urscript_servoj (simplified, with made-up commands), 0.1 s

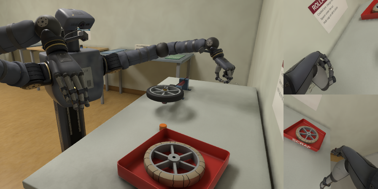R joints 126 51 -96 106 87 -84 56, 530 -209 222, 0 0 -100, 100 0 0, 96, tips 15 -12 123, 21 106 124, 4 106 125, -13 107 122, -28 104 102. L joints 120 67 -113 59 112 -62 -21, 610 553 132, 5 -2 -100, -98 17 -5, 4, tips 18 -33 105, 19 -60 109, 6 -45 63, -10 -43 56, -22 -41 51. Torso joints 499. Base. Camera 1069 -427 434, -70 62 -35, 66 75 0
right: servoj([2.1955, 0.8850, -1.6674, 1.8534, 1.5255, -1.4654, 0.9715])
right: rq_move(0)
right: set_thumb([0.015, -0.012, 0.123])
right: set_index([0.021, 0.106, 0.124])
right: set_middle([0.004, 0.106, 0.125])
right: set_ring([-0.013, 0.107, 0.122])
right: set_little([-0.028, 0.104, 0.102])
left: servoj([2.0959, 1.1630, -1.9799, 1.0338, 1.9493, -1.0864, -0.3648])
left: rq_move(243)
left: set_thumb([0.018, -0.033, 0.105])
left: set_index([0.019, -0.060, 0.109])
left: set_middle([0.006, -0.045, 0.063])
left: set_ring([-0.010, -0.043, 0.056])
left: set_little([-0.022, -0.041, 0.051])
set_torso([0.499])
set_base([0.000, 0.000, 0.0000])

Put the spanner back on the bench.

right: servoj([2.1939, 0.8857, -1.6683, 1.8547, 1.5245, -1.4643, 0.9719])
left: servoj([2.0278, 1.0757, -2.0194, 0.8365, 1.9953, -1.0208, -0.3683])
left: rq_move(255)
left: set_thumb([0.019, -0.052, 0.095])
left: set_index([0.023, -0.037, 0.091])
left: set_ring([-0.010, -0.042, 0.056])
left: set_little([-0.021, -0.041, 0.051])
set_torso([0.500])
set_base([0.000, 0.000, -0.0003])
